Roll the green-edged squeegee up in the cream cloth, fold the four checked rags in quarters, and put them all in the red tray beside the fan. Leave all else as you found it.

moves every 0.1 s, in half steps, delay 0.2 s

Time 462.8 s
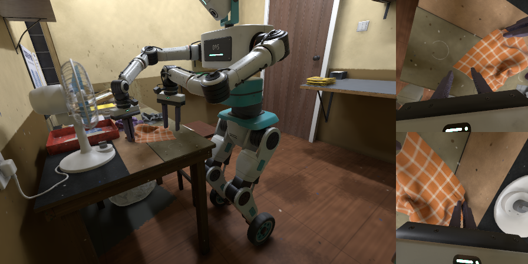C522 R408596466500600500432500427003e431497531 L460583469491599504410490543056e511526407

hold
hold
hold
R502508501
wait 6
L496516494498502493500
L491530490496504488500
L489532489494506489500
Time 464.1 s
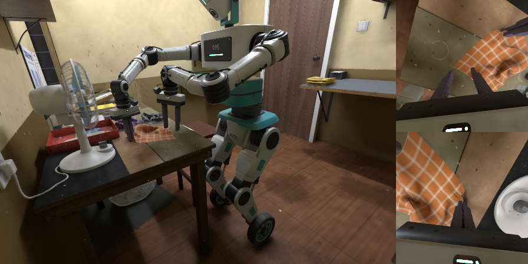C522 R408596466501600501432501427003e431498530 L460584469491600504410491544056e511526407

L491528490495504492500
L496524494498502495500
L499520497
L500512500
hold
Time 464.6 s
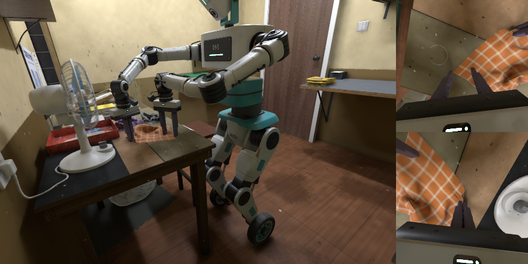C522 R408596466501600501432501427003e431498530 L458591467500600500412500547056e509527411

hold
L498500499
hold
hold
L498500499
hold
L498500499
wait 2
L499510502e497496501
L499518502
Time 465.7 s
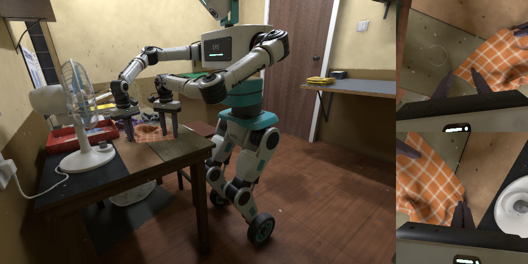C522 R408596466501600501432501427003e431498530 L458592467500600500412500547056e509528411

L500514500
hold
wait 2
L500502500
L500504500
L500506500
